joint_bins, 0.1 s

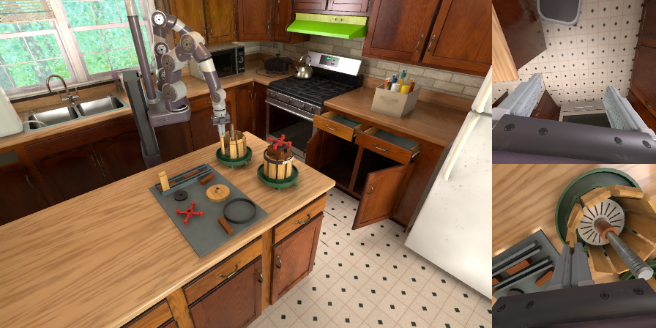R joints 46 10 33 119 0 19 47, 252 -391 1097, 0 0 -100, 100 -6 0, 5. L joints 0 2 -8 134 1 51 -1, 320 187 1272, 0 -1 -100, 1 100 -1, 94. Torso joints 895. Base. Camera -99 -1649 1777, 30 77 -57, 92 -38 -3

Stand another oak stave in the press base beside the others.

127 130 129 127 128 126 129 0 128 128 128 128 128 128 128 255 128 128 128 128
